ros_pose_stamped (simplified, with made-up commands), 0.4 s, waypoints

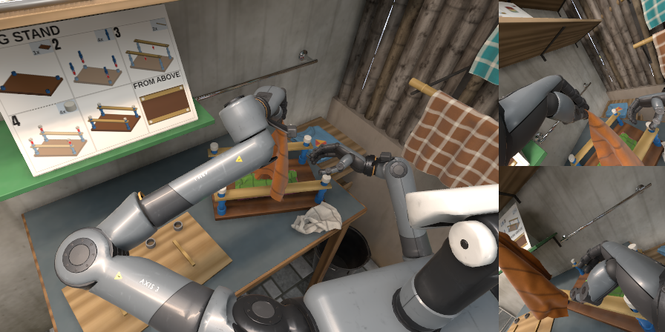R 559 -130 1040, -2 95 -30, 100 4 9, 45, tips 17 16 123, 26 77 125, 6 77 125, -15 77 121. L 550 29 1242, 31 -38 -87, -77 44 -47, 0, tips 16 -42 124, 24 -56 126, 6 -49 125, -13 -48 121. Base. Camera -51 303 1730, 66 -23 -71, -27 -96 7
right_pose: {position: {x: 0.5595, y: -0.1305, z: 1.0398}, orientation: {x: -0.539, y: -0.601, z: -0.433, w: 0.402}}
right_gripper: {position: 0.0446}
right_thumb: {thumb_x: 0.0168, thumb_y: 0.0161, thumb_z: 0.1234}
right_index: {index_x: 0.0263, index_y: 0.0773, index_z: 0.1248}
right_middle: {middle_x: 0.0056, middle_y: 0.0771, middle_z: 0.1247}
right_ring: {ring_x: -0.0153, ring_y: 0.0769, ring_z: 0.1207}
left_pose: {position: {x: 0.5498, y: 0.0287, z: 1.2418}, orientation: {x: -0.469, y: 0.846, z: -0.249, w: 0.047}}
left_gripper: {position: 0.0000}
left_thumb: {thumb_x: 0.0159, thumb_y: -0.0423, thumb_z: 0.1242}
left_index: {index_x: 0.0242, index_y: -0.0555, index_z: 0.1259}
left_middle: {middle_x: 0.0056, middle_y: -0.0492, middle_z: 0.1251}
left_ring: {ring_x: -0.0126, ring_y: -0.0476, ring_z: 0.1207}
base: {forward: 0.0000, left: 0.0000, turn_left: 0.000}

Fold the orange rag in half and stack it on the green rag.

right_pose: {position: {x: 0.5621, y: -0.1202, z: 1.0447}, orientation: {x: -0.525, y: -0.605, z: -0.427, w: 0.420}}
right_thumb: {thumb_x: 0.0167, thumb_y: 0.0162, thumb_z: 0.1234}
right_index: {index_x: 0.0262, index_y: 0.0779, index_z: 0.1248}
right_ring: {ring_x: -0.0155, ring_y: 0.0770, ring_z: 0.1207}
left_pose: {position: {x: 0.5470, y: 0.0311, z: 1.2426}, orientation: {x: -0.372, y: 0.893, z: -0.253, w: 0.020}}
left_thumb: {thumb_x: 0.0214, thumb_y: -0.0742, thumb_z: 0.1087}
left_index: {index_x: 0.0229, index_y: -0.0344, index_z: 0.1169}
left_middle: {middle_x: 0.0056, middle_y: -0.0380, middle_z: 0.1200}
left_ring: {ring_x: -0.0130, ring_y: -0.0481, ring_z: 0.1212}
